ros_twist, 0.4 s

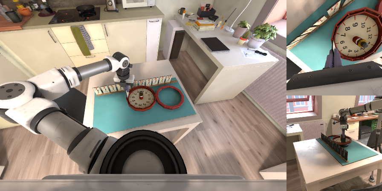R 673 107 888, 0 -1 -100, -12 -99 1, 3. Base. Head 0 54. Camera 241 0 1422, 59 0 -81, 0 -100 0

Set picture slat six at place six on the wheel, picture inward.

twist: {linear: {x: -0.002, y: -0.001, z: 0.023}, angular: {x: 0.00, y: 0.00, z: 0.02}}
gripper: {position: 0.013}
cmd_vel: {linear: {x: 0.000, y: 0.000}, angular: {z: 0.000}}
head: {pan: 0.00, tilt: 0.00}
